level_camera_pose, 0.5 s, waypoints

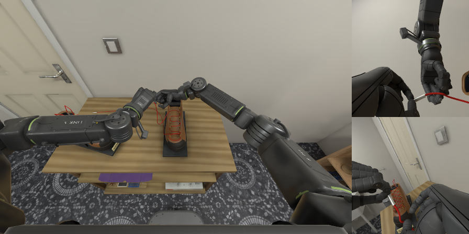R -85 410 406, -65 42 -63, -70 0 72, 6, tips 14 26 91, 15 53 92, 6 37 62, -8 34 56, -18 33 50. L -109 361 403, -12 58 81, -66 56 -50, 0, tips 14 -32 90, 16 -44 92, 6 -37 56, -9 -35 50, -18 -34 46. Base. Head 0 50. Camera 714, 0 77 64, 100 0 0
R479603351435542437430500572006t500500500i500500500m500500500r500500500l500500500 L473590351488558581434556450000t500500500i500500500m500500500r500500500l500500500 B500500500 E500500

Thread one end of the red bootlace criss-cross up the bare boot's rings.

R478604348435542437430500572006r500500499 L473590351488558581434556450001t500497498i500503498r501500499
